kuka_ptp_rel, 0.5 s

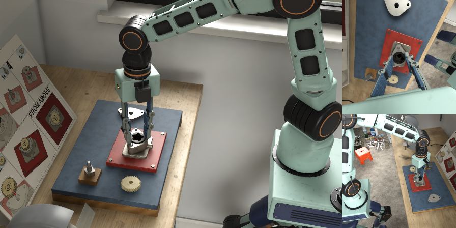R joints -46 17 -43 109 14 59 52, 455 67 1002, 0 0 -100, -82 -57 0, 39. Torso joints 320. Camera 212 973 1776, 14 -78 -61, -98 -20 4

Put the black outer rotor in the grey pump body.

PTP_REL {A1 0.07, A2 0.11, A3 0.06, A4 0.04, A5 0.11, A6 -0.11, A7 -0.09}
GRIP(53.6)
